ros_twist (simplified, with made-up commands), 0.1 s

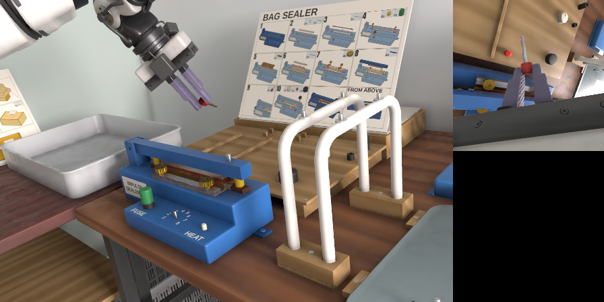R 692 69 159, 34 -38 -86, 39 -77 50, 14. Base. Camera 113 -473 328, 71 62 -33, 60 -78 -15

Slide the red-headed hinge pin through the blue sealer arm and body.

twist: {linear: {x: -0.161, y: 0.176, z: -0.002}, angular: {x: 0.57, y: -0.55, z: -0.47}}
gripper: {position: 0.000}
cmd_vel: {linear: {x: 0.000, y: 0.000}, angular: {z: 0.00}}
